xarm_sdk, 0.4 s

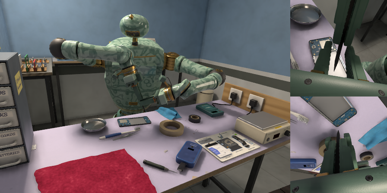R 493 22 129, 11 39 -92, -97 25 -1, 5. L 498 36 106, -23 -88 -41, -97 26 -2, 24. Base. Camera 1277 -29 419, -94 9 -34, 8 100 5
right.set_servo_cartesian([493.0, 22.2, 129.2, -179.6, 23.7, -104.4])
right.set_gripper_position(40)
left.set_servo_cartesian([498.0, 35.9, 106.3, -177.2, -65.6, -107.6])
left.set_gripper_position(187)
base.move(0.0, 0.0, 0.0)

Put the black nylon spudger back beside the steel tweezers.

right.set_servo_cartesian([492.9, 22.2, 129.2, -179.6, 23.7, -104.4])
right.set_gripper_position(1)
left.set_servo_cartesian([498.1, 35.8, 106.3, -177.0, -65.6, -107.9])
left.set_gripper_position(141)
